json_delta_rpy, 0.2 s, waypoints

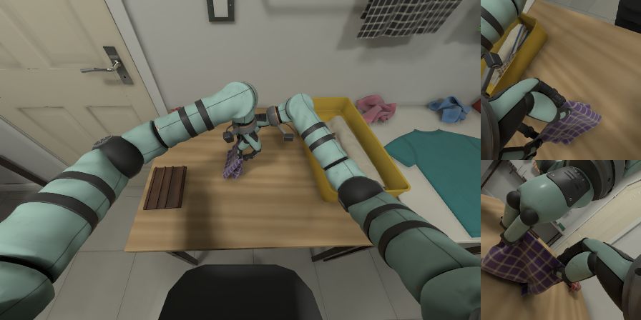R 570 -5 106, 1 45 -89, 4 89 45, 0, tips 14 35 103, 18 47 105, 4 46 105. L 484 -5 105, 2 46 -89, 3 89 46, 0, tips 14 -34 104, 18 -45 105, 7 -44 105. Base. Head 0 46. Camera 144 0 550, 59 0 -81, 0 -100 0

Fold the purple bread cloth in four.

{"right": {"position": {"x": 0.2, "y": -15.0, "z": -5.3}, "rotation": {"roll": -0.1, "pitch": 0.0, "yaw": 0.0}, "thumb": {"thumb_x": 2.8, "thumb_y": 28.6, "thumb_z": -16.2}, "index": {"index_x": -1.8, "index_y": -20.3, "index_z": -10.9}, "middle": {"middle_x": 0.0, "middle_y": -10.3, "middle_z": -5.6}}, "left": {"position": {"x": -1.0, "y": -14.7, "z": -5.8}, "rotation": {"roll": -0.2, "pitch": -0.1, "yaw": -0.1}, "thumb": {"thumb_x": 3.3, "thumb_y": -30.5, "thumb_z": -17.4}, "index": {"index_x": -2.1, "index_y": 20.3, "index_z": -11.4}, "middle": {"middle_x": -2.5, "middle_y": 9.2, "middle_z": -5.0}}, "base": {"forward": 0.0, "left": -0.3, "turn_left": 0.0}}
